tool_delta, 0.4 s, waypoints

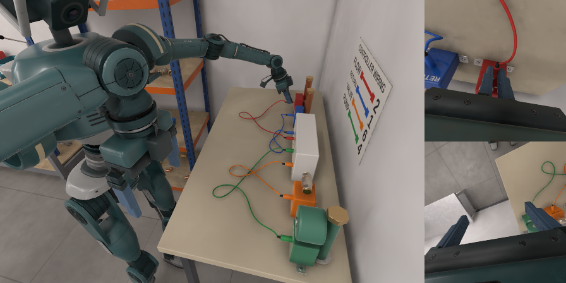R -124 310 282, 0 100 0, 42 0 91, 110. L 332 604 1043, 41 90 -12, 27 0 96, 10. Base. Camera 663, -5 62 78, 100 8 0

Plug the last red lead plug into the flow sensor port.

R499500501500500500500 L485500507500498500490 B500500500
